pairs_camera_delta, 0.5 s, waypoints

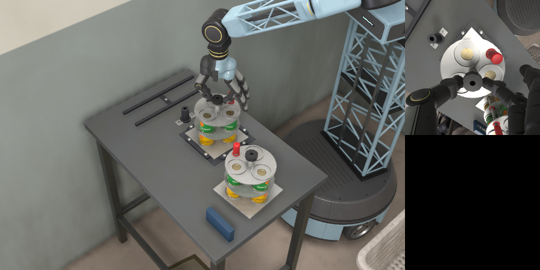R 50 -127 1687, 0 69 72, 98 12 -12, 31, tips 0 -28 176, 30 94 176, 0 26 178, -30 96 176. Base. Camera 1324, 0 -69 -72

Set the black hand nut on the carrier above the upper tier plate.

position x=+1 y=-1 z=+1 rotation rx=+0.1 ry=-13.4 rz=-13.9 grip=+3 thumb thumb_x=+0 thumb_y=-1 thumb_z=+0 index index_x=+0 index_y=+1 index_z=+0 middle middle_x=+0 middle_y=+1 middle_z=+0 ring ring_x=+0 ring_y=-1 ring_z=+0 | base forward=+1 left=+0 turn_left=+0.0
